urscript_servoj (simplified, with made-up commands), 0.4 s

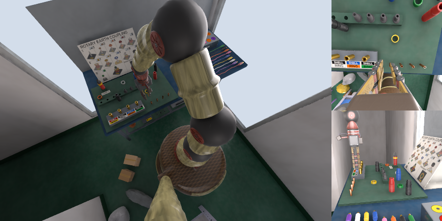R joints -6 7 30 108 1 34 1, 498 56 980, 1 1 -100, 8 -100 0, 23. Torso joints 268. Camera 29 163 1737, 36 -20 -91, -48 -88 0
servoj([-0.1133, 0.1146, 0.5294, 1.8892, 0.0098, 0.5923, 0.0230])
rq_move(210)
set_torso([0.268])

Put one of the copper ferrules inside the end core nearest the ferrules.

servoj([0.0975, 0.0888, 0.5387, 1.9183, -0.0006, 0.5855, 0.0864])
